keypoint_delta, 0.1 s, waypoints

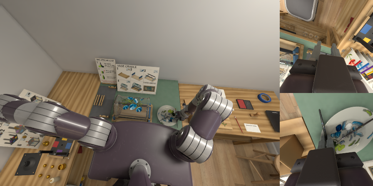R 348 971 283, -10 99 0, -99 -10 9, 9. L -400 842 126, 1 100 1, -100 1 -8, 36. Base. Head 6 60. Camera 1004, 0 87 50, 100 0 0

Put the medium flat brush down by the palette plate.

R501493500490498502507500500 L500500500500500501500500499 B500501500 E500500
